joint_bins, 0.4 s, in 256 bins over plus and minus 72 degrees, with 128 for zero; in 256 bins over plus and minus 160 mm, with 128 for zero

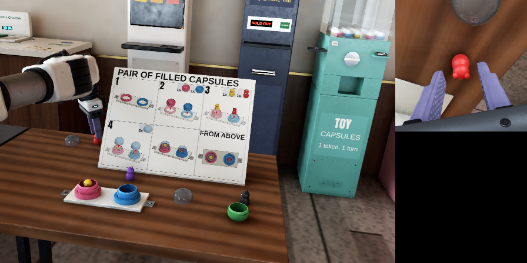R joints 2 91 -102 45 -90 80 -103, 919 218 41, 14 -10 -99, 54 84 -1, 40. Torso joints 627. Base. Camera -12 -558 497, 86 38 -35, 43 -90 6

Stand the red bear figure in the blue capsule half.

128 128 128 128 128 128 128 31 128 128 128 128
